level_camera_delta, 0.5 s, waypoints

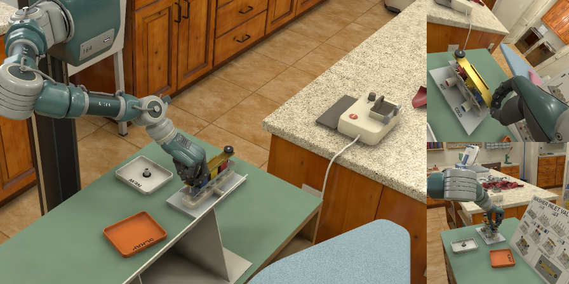R -1 1085 1311, 4 100 -1, 97 -4 -23, 18, tips 15 30 124, 24 63 125, 6 64 126, -10 42 56, -22 41 51. Base. Camera 2045, 3 59 80, 100 -5 0

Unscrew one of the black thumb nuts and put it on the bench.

R500500502501438499485t501513496i499493498m499490496r499501499l500500500 B500500500
